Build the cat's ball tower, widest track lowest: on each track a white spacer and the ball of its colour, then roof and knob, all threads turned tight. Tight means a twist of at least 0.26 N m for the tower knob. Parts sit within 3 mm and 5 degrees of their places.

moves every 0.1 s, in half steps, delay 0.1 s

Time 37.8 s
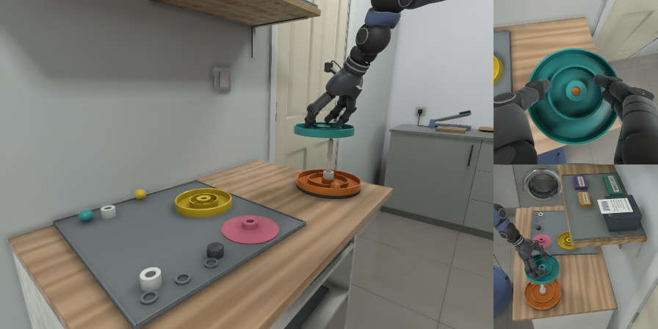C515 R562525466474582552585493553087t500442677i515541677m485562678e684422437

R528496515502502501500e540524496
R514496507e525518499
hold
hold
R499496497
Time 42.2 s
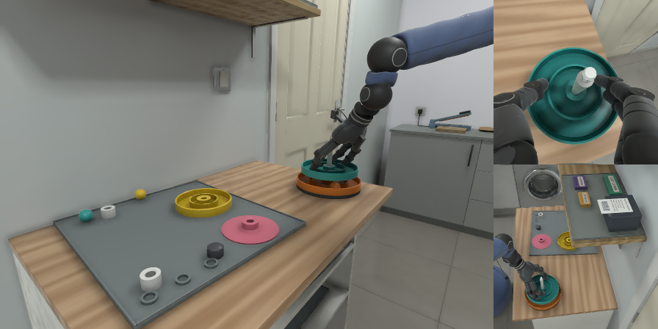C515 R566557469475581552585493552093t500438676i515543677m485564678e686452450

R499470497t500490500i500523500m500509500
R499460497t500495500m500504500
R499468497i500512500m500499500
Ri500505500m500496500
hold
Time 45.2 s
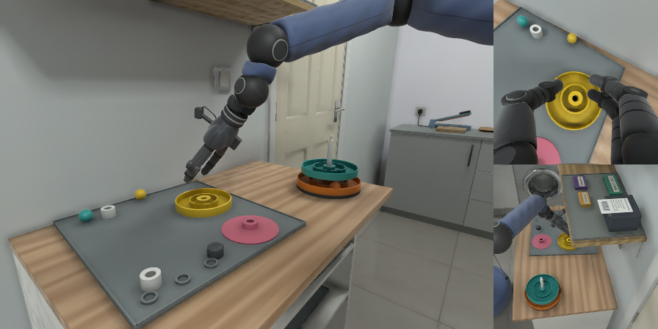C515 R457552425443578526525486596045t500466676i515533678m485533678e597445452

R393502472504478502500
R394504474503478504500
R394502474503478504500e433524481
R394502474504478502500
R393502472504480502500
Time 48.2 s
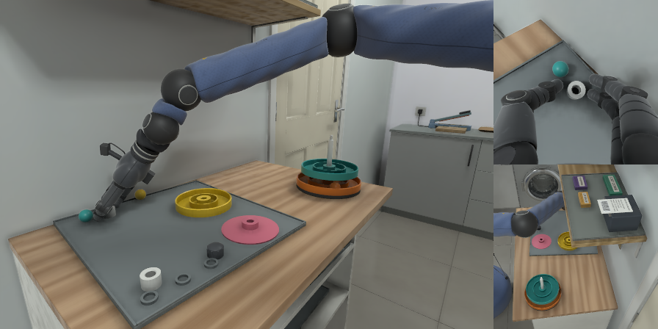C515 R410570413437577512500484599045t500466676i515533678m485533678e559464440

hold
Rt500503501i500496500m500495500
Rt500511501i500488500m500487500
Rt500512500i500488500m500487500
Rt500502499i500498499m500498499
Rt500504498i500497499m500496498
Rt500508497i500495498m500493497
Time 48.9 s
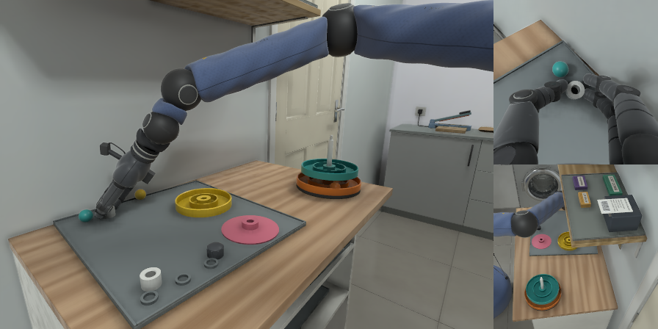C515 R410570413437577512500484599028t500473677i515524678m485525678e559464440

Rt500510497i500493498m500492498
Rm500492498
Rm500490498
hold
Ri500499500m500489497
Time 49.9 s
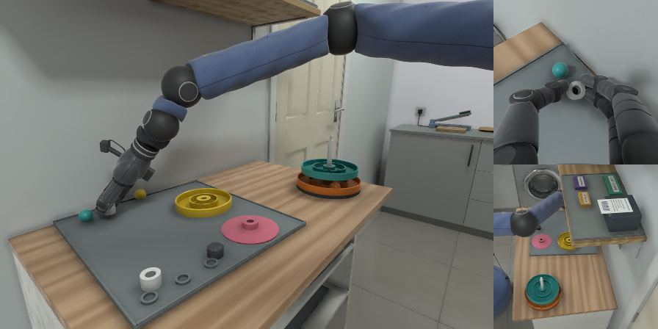C515 R411567413437577513500484599021t500477675i515516676m485525679e561461440

R547436513500502500500
R572444522501506498500
R588456530501512498500
R594468531500514500500
R599476531500516500500e577472526
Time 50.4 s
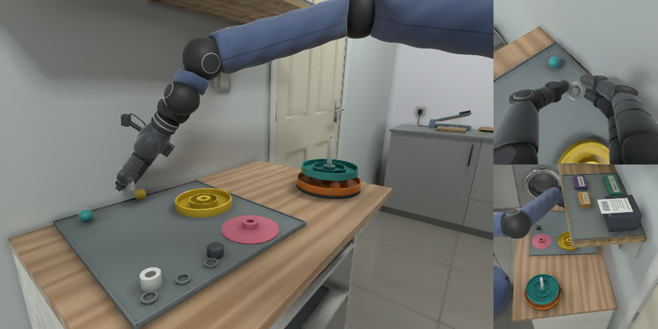C515 R427553419438576517506483598021t500477675i515516676m485525679e578451446

R601478532499518497500
R599476531499518497500
R599476531501518498500
R601476532501518498500
R601476532501518498500t500506499m500488496
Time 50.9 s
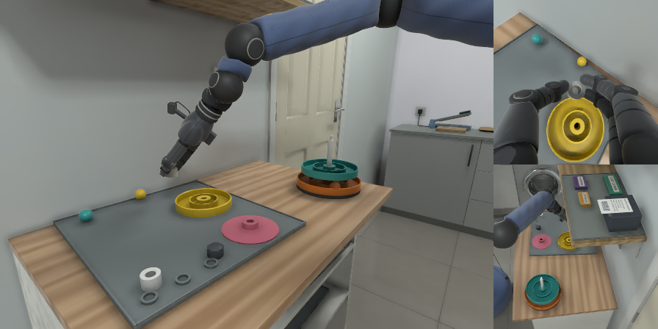C515 R454547428441576526520483596021t500477675i515516676m485525679e599443452

R601476532499518497500e578476511
R599476531499518497500e580472507
R598476533501518498500t500508498i500499500
R600476534501520498500
R600474534501520498500
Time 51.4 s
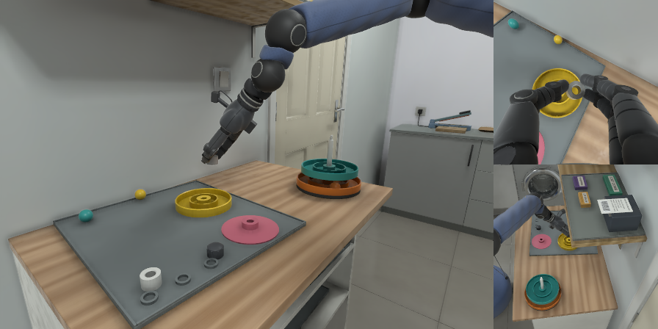C515 R480541438445576535535483592021t500477676i515516676m485524678e620437454

R601474532501518498500e585484501
R601476532499518497500e587484498
R599476531499518497500e586488495
R599476531501520498500e586492495
R600476534501520498500e590494492
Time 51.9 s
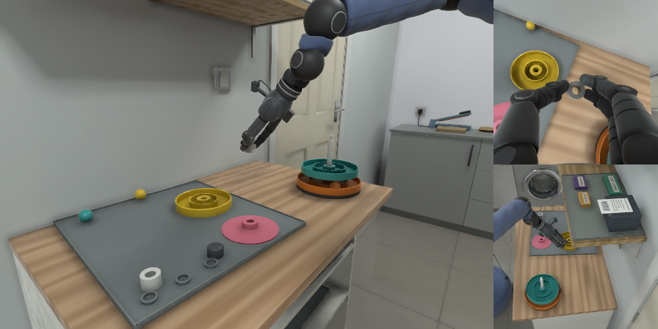C515 R506535447452576543549484585020t500477676i515515676m485524678e642433453

R600474534501518498500e590496491
R601476532499518497500e591502489
R600474534501520498500e592504487
R600476534501520498500e590508483
R600474534501518498500e593510481
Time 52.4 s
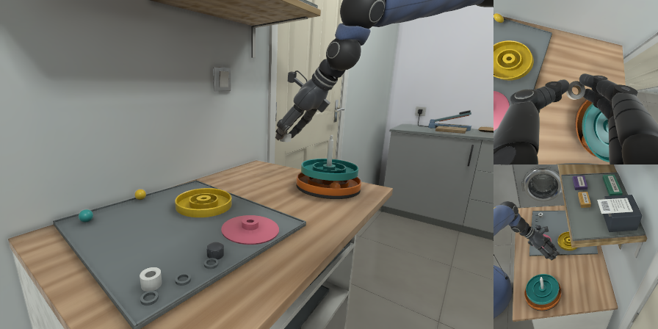C515 R533529457459576550563484576020t500477676i515515676m485524678e666433449

R598476533499518497500e596516480
R594482531499516497500e593526481
R587490527501512498500e590532479
R573496524501508498500e582534482
R556498518
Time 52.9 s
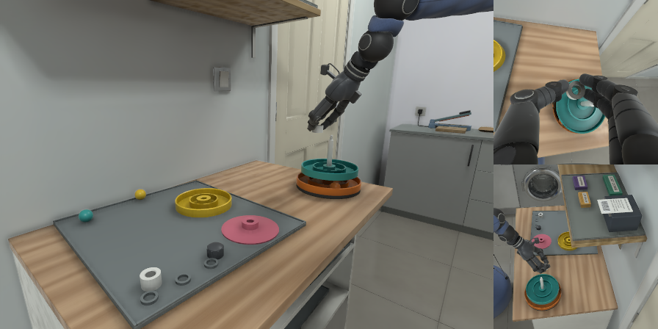C515 R559525466466576555572484568020t500477676i515515676m485524678e690439444

R539500511
R524500506
R511498501
hold
hold
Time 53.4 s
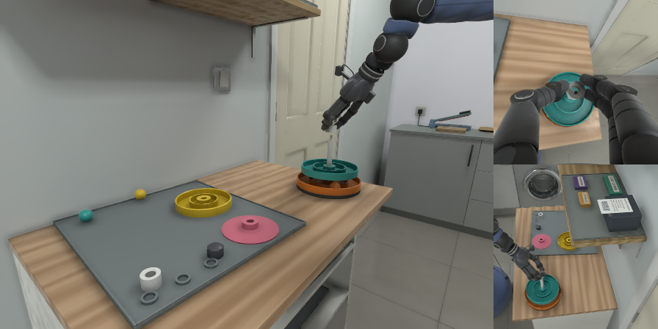C515 R565526468467577555572483567020t500477676i515515676m485524678e697443442

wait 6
R500496496
hold
hold
hold
R502502501
R503506504
R503508504
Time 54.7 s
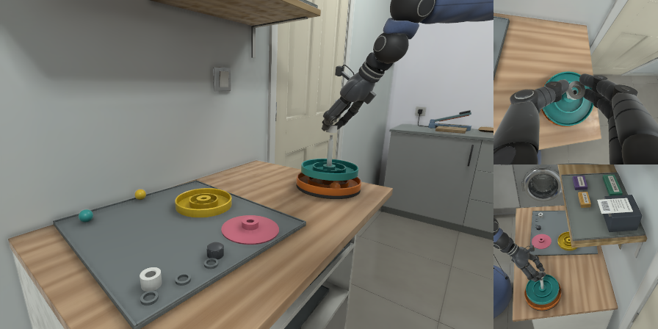C515 R566526469467577555572483567020t500477676i515515676m485524678e697444442

R500508500
R499512497
R498518495
R500524496
R500528496e504518505
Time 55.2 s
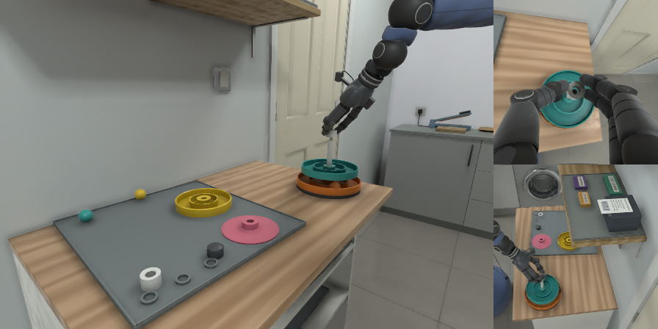C515 R566531469467577555572483567020t500477676i515515676m485524678e697446443

R499536497e503520506
R499544497e503526508
R499554497e502534510
R500560496e502536510
R500556496e502534510
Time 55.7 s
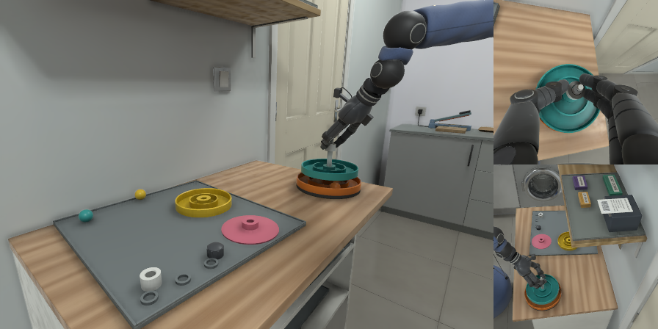C515 R566544469467577555572483567020t500477676i515515676m485524678e695451446

R499546497
R501532498
R502522496
R500508496
R499502497
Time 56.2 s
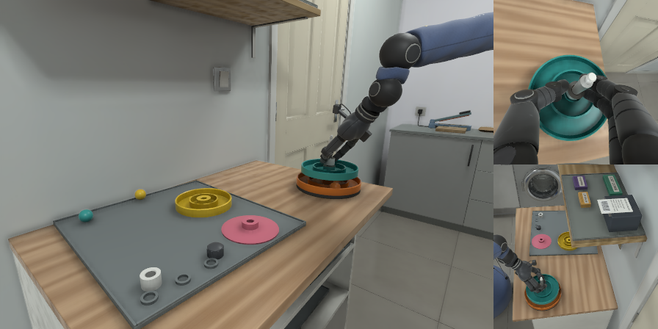C515 R566553469467577555572483567020t500477676i515515676m485524678e694455448

hold
hold
Rt500505498m500490497
R499498497t500502499m500497499
Rt500499500i500501500m500501500
R500496496t500498500i500502500m500502500
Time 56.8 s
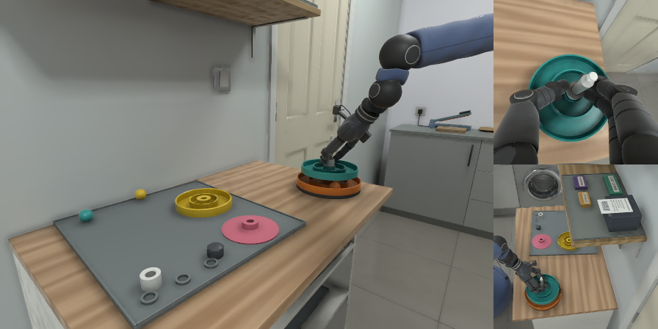C515 R566553469467577555572483567022t500476677i515516676m485525678e694456448

R500492496t500497500i500504500m500503500
R499486497t500496500i500505500m500504500
R499470497t500492500i500512502m500507500
R499452497i500512502m500504500
R497426496t500496500e515472483
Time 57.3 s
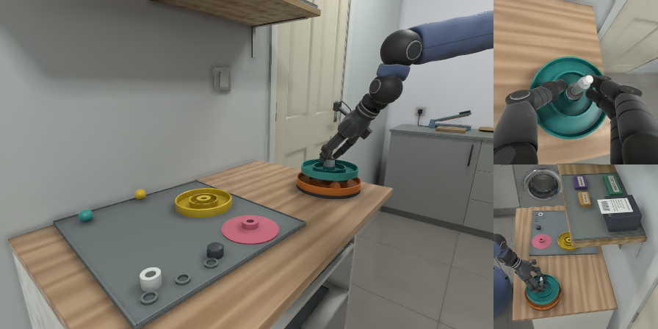C515 R566548469467577555572483567039t500468677i515527677m485532678e695454447

R497406496i500505501e517462480
R497392496500498500500e522462475
R499388497500496500500e525466473
R499386497500494500500e530472473
R496388495500492500500e525474474
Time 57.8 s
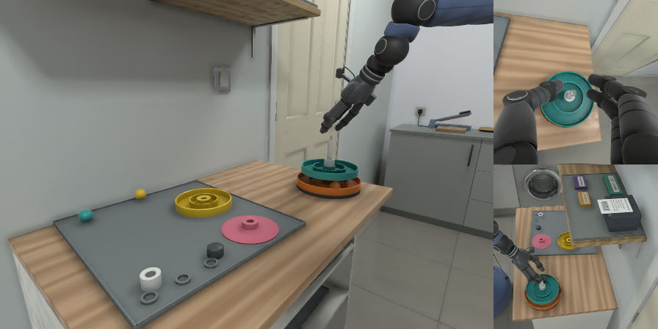C515 R566521469465577554570483569042t500467677i515531678m485532678e700443440

R479396489501492498500e504466484
R457410482501490498500e477458493
R427444471500490500500e447456506
R408482464500490500500e425460518
R401512460500490500500e414468523
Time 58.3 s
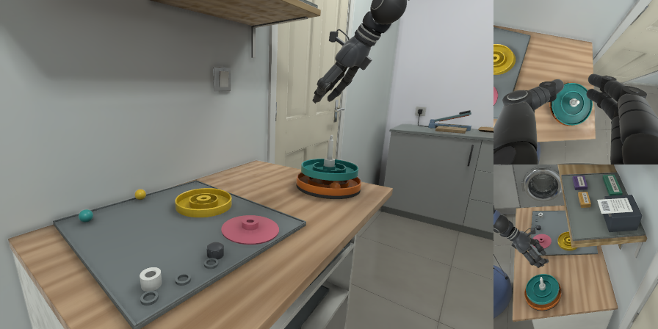C515 R552504464461577551564483575042t500467677i515531678m485532678e690430440

R402526458500490500500e411476524
R404530459500490500500e411482524
R404530459500490500500e408490525
R404530459499490502500e409496523
R404530459499488502500e408500520
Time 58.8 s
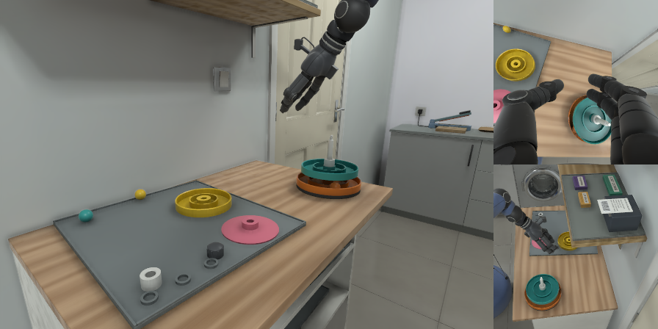C515 R524513453457578546557483581042t500467677i515531678m485532678e663423445

R404530459500488500500e408502517
R404528459500490500500e405504514
R402530458499490502500e406508512
R404528459499488502500e405514509
R404530459500488500500e408516509
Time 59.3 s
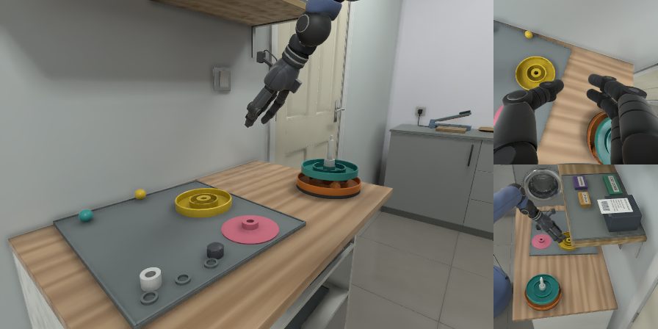C515 R499521443454578542549483586042t500467677i515531678m485532678e635422448

R406530460500490500500e407518506
R403530461501490503500e409520502
R404530459501490503500e410522500
R404530459500490500500e411526499
R404530459500488500500e412528495
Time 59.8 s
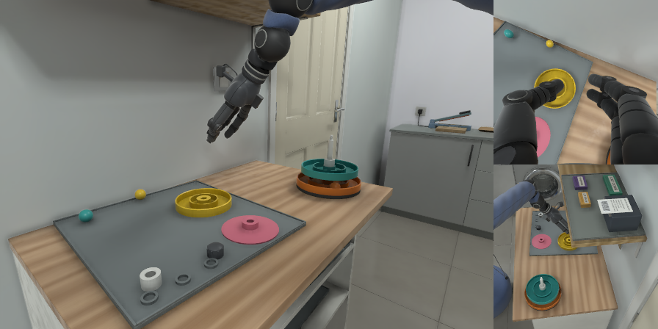C515 R476529434451578538542483589042t500467677i515531678m485532678e609426447

R404530459499488502500e416530493
R404528459499490502500
R403528461499490502500
R403530461502490501500
R405530462502490501500
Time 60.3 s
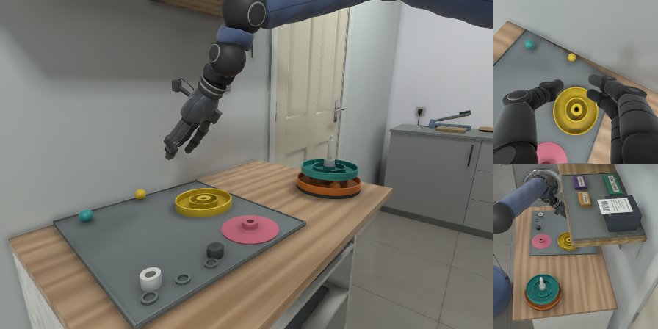C515 R448539423448579532532483593042t500467677i515531678m485532678e585433442

R404528459499490502500e422530477
R406530460499488502500e423534476
R406530460501488503500
R405530462502490501500
R403530461500492500500
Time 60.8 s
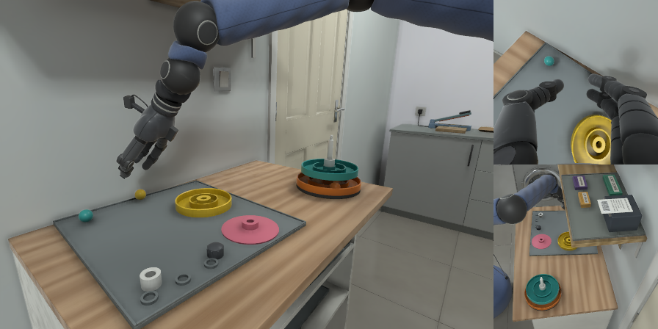C515 R425546414445579528524484596042t500467677i515531678m485532678e564441435

R403530461499492502500
R409532462501494503500
R422532468501496503500
R438532472
R463530485
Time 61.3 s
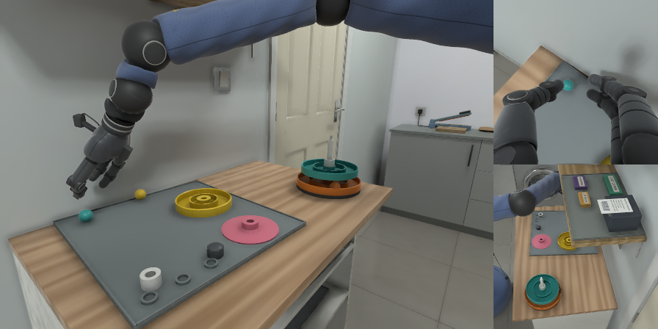C515 R403555405444579525520484597042t500467677i515531678m485532678e545450425

R484526492
R498514499
R501502498
hold
hold
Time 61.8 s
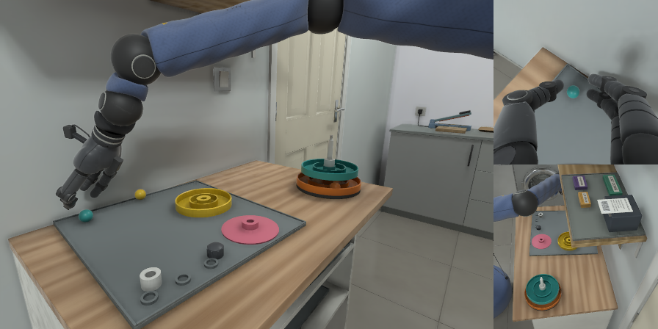C515 R401559404443579525520484597042t500467677i515531678m485532678e543453424

hold
hold
R503498499
R503500499
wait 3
R501514498
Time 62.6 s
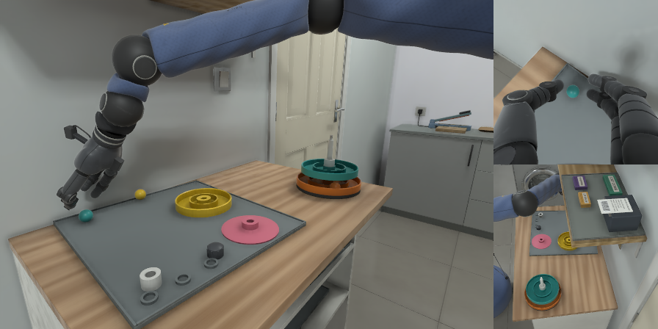C515 R401560405443579525520484597042t500467677i515531678m485532678e543453424

R500532500
R500540500501500498500
R501536498
R500526496
R500518496
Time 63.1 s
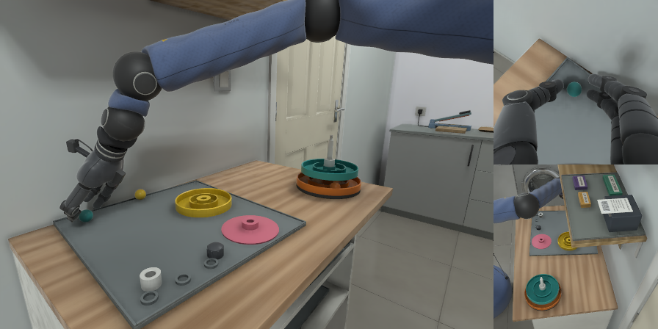C515 R401569405444579525520484597042t500467677i515531678m485532678e542459424

R501508498
R501502498
hold
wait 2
Rt500504500i500496500m500495500
Rt500512500i500488500m500487500
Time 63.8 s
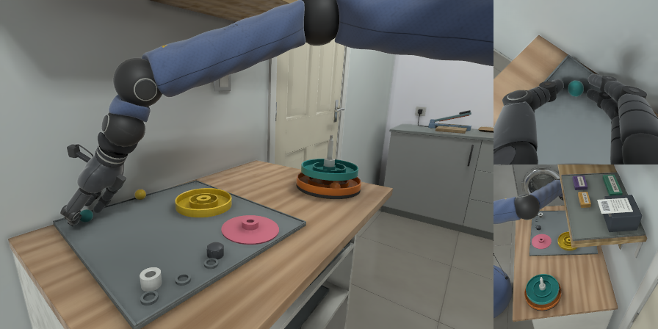C515 R401570405444579525520484597041t500467677i515531678m485531678e541459424

Rt500512500i500488500m500487500
Rt500502499i500498499m500498499
Rt500504498i500498499m500496498
Rt500507497i500496498m500493497
Rt500509497i500494498m500492497
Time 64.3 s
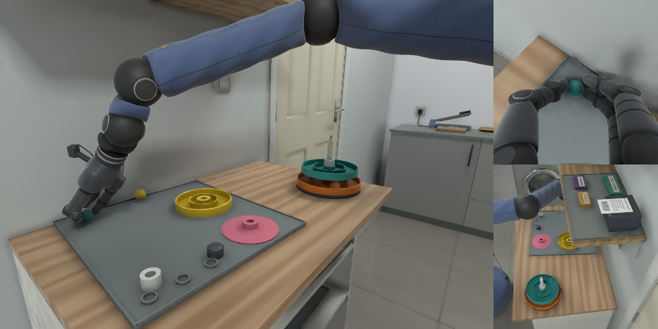C515 R401570405444579525520484597021t500477676i515520677m485523678e541459424

hold
Rm500491498
hold
Ri500499500m500490497
R501496498
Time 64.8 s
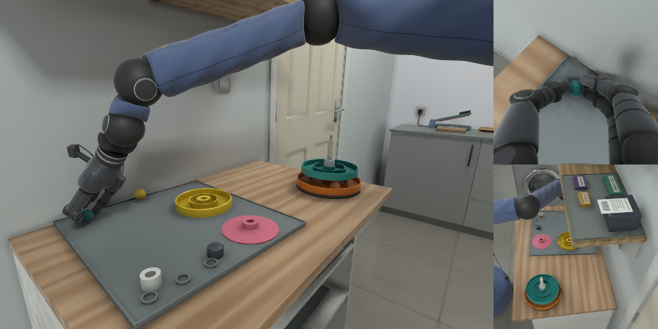C515 R401570405444579525520484597019t500478675i515517676m485523678e541459424

R503484499
R505468498
R516450499
R529440501
R556446504500504500500
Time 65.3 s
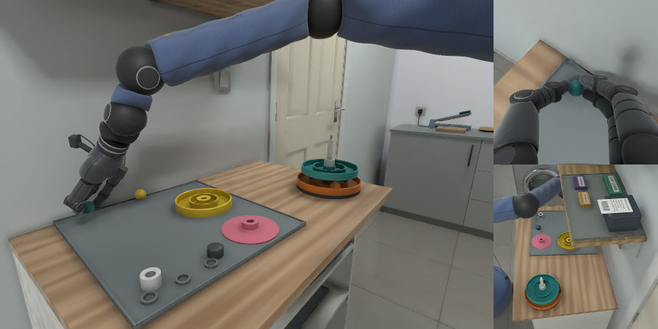C515 R404561405444579525520484597019t500478675i515516676m485523678e545453426

R585462506500510500500
R603480506500516500500
R607492506498520499500
R607498506499522497500e543478522
R607500506501524498500e536474514
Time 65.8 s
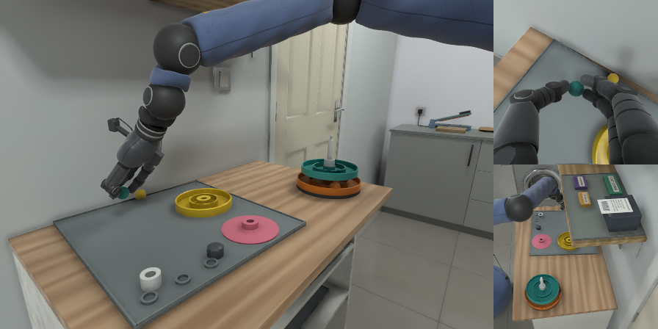C515 R433556408448579533535484592019t500478675i515516676m485523678e559445434

R608500504501526498500
R609498507501526498500
R608498509499526497500
R608498513499526497500
R606494517500524496500e534476509
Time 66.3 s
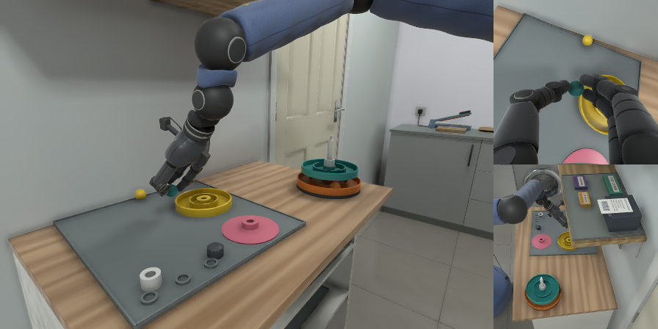C515 R458556411455578543553485584019t500478675i515516676m485523678e569439437

R606492521502524496500e533464501
R603490522501526498500e529436483
R604488525501526498500e533434483
R602486528499526497500e539448491
R602488533499526497500e539438482
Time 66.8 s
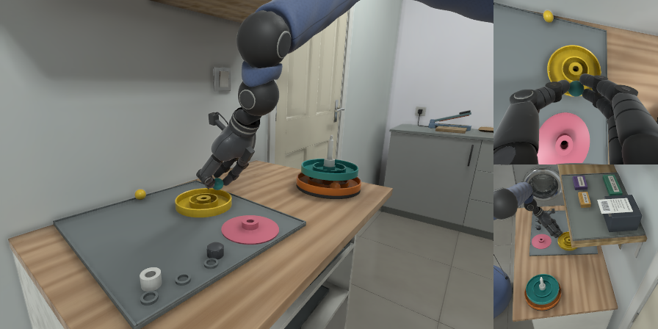C515 R488553419466579552571485569019t500478675i515516676m485523678e579425435

R602486537499526497500e541440481
R601482536501526498500e550458494
R600482538501526498500e558478510
R600482538499524497500e562484512
R599482540499524497500e562476507
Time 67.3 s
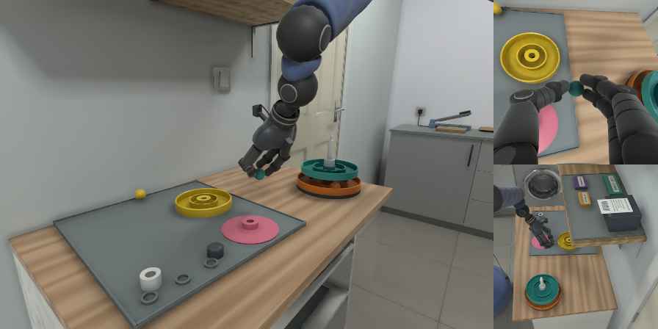C515 R515549430478579557584485552019t500478675i515516676m485523678e594414434

R600482538501526498500e553454485
R600480538501526498500e553454480
R598480537501526498500e565470496
R599482540499526497500e574488509
R600484543499524497500e579494512
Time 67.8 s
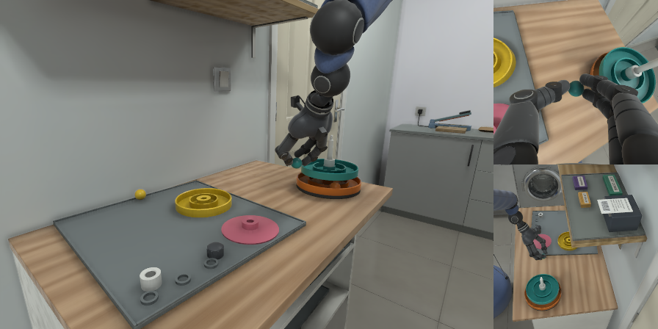C515 R539545439490579561593485535019t500478675i515516676m485523678e611405433

R598482542501520498500
R594484535501516498500
R587494532
R576506528501504498500e583520518
R555528520t500506499m500489496
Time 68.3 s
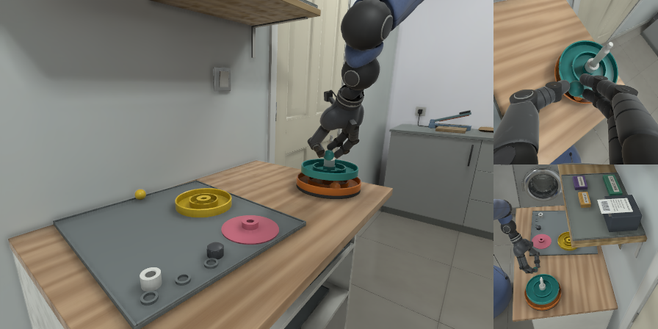C515 R563544449497579561596485524019t500478675i515516676m485523678e635406437

R532542512
R513546505
R504540500
R502528496
R500518496
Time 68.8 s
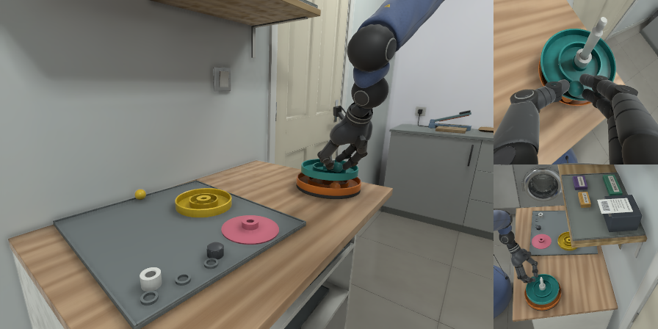C515 R567555451498579561596484524019t500477676i515516676m485522678e634413442

hold
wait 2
R499498497t500508497i500499500
hold
hold
R497496496
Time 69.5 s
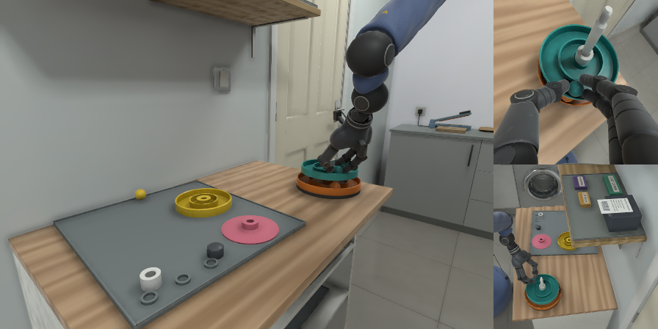C515 R567556451498579561596484524019t500478676i515515676m485523678e633414443

hold
hold
hold
R500498496t500504499m500494499
R500500496t500501500m500499500
R499498497t500498500i500502500m500501500
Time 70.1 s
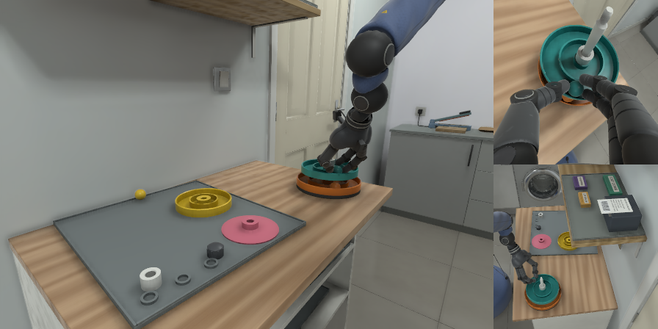C515 R567556451498579561596484524019t500477676i515515676m485523678e632414443

Rt500497499i500503500m500502499
R499492497t500496499i500505500m500504499e504496497
R500486496t500492500i500511501m500508500e507492495
R500472496t500485501i500520502m500516500
R496460495t500478501i500526502m500521500
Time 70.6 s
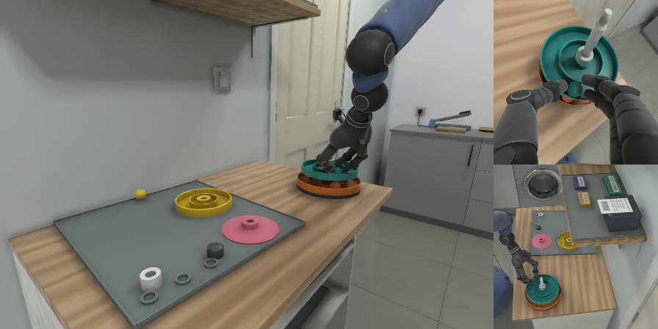C515 R567554451498579561596484524040t500467676i515527677m485533678e633412441

R477450493t500475500i500528501m500524500
R453450487500498500500i500520500
R423468483500492500500i500511500m500509500e460484486
R405490480499484502500t500497500e446500495
R397506476497476501500i500502500e450514506
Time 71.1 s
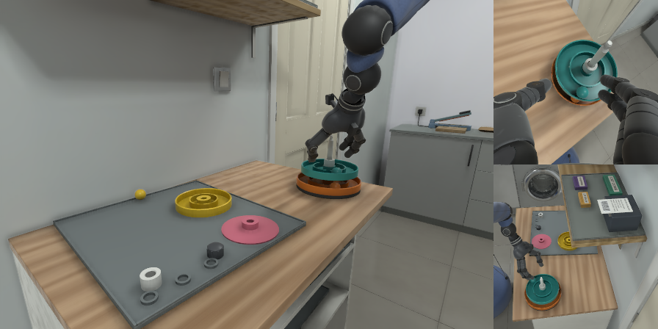C515 R553545448494579561594484529090t500443676i515555678m485556678e626406437

R397508476496472503500e460520511
R400510475498472504500
R402508476498472504500
R398508474498470504500
R399508477496470503500e477530515
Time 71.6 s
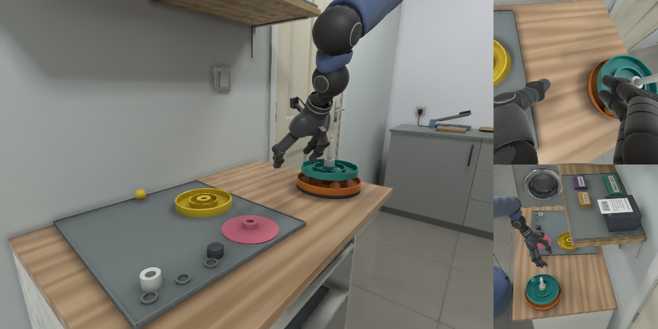C515 R529548443481580557586486549091t500443676i515556678m485556678e614411439

R399510477496470503500e475530514
R399508477497472505500e477532515
R399508477497472505500e477536518
R397508476495470504500e476538517
R397508478496470503500
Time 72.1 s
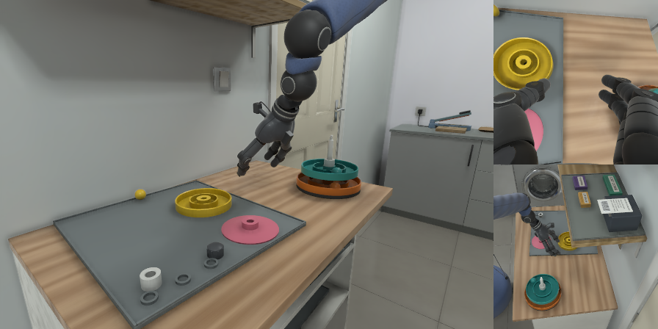C515 R502551437467581548571488569091t500443676i515556678m485556678e604417440

R399510477498472504500
R399510477497472505500
R404512477497474505500e469540513
R417516482498482504500e461534507
R433520486499490502500e458532503
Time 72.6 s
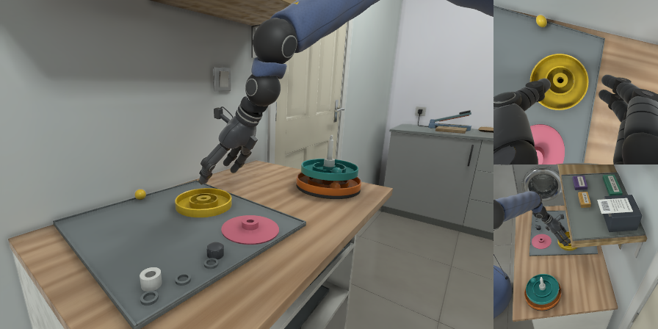C515 R476554431456582537553491584091t500443676i515556678m485556678e593425442

R460524490499494502500e472530506
R482522495e487526507
R497512496
hold
hold
